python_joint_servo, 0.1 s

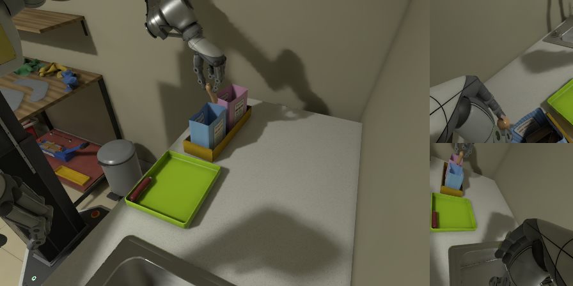R joints 35 61 -27 127 69 -73 14, 579 -238 271, 0 0 -100, 70 71 0, 31, tips 15 27 134, 25 74 136, 6 74 135, -11 75 132. L joints 44 81 -58 125 46 -55 63, 602 349 228, 0 -3 -100, -100 8 0, 8, tips 16 -34 134, 16 -68 136, 7 -47 77, -11 -44 68. Torso joints 915. Base. Camera 929 -298 607, -33 69 -64, 91 42 -1
right.servo_j([0.616, 1.069, -0.479, 2.215, 1.198, -1.276, 0.244])
right.gripper.move(0.031)
right.move_thumb(0.015, 0.027, 0.134)
right.move_index(0.025, 0.074, 0.136)
right.move_middle(0.006, 0.074, 0.135)
right.move_ring(-0.011, 0.075, 0.132)
left.servo_j([0.761, 1.420, -1.012, 2.178, 0.797, -0.957, 1.106])
left.gripper.move(0.008)
left.move_thumb(0.016, -0.034, 0.134)
left.move_index(0.016, -0.068, 0.136)
left.move_middle(0.007, -0.047, 0.077)
left.move_ring(-0.011, -0.044, 0.068)
torso.move(0.915)
base.move(0.000, 0.000, 0.000)

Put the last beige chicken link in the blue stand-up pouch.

right.servo_j([0.616, 1.068, -0.480, 2.213, 1.198, -1.276, 0.243])
right.move_thumb(0.015, 0.028, 0.134)
right.move_ring(-0.011, 0.074, 0.131)
left.servo_j([0.757, 1.429, -1.013, 2.174, 0.801, -0.957, 1.102])
left.gripper.move(0.000)
left.move_thumb(0.016, -0.037, 0.133)
left.move_index(0.016, -0.066, 0.135)
